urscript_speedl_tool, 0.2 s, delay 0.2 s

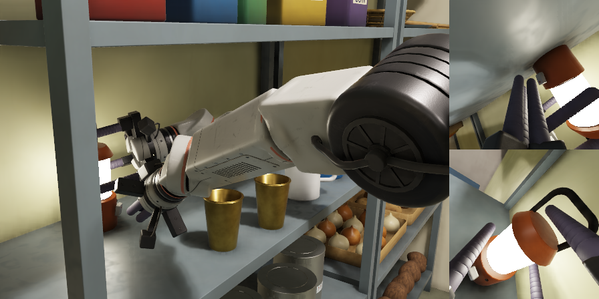R -259 255 819, -86 18 -48, -14 -98 -11, 100. L -163 341 818, -49 58 65, -87 -31 -38, 9. Camera 374, 0 26 97, 100 -1 0

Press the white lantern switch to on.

speedl(in_tool([0.002, -0.001, -0.157, 0.01, 0.02, -0.10]), a=5) # right
rq_move(35) # right
speedl(in_tool([0.001, 0.005, -0.120, 0.05, 0.11, -0.03]), a=5) # left
rq_move(255) # left
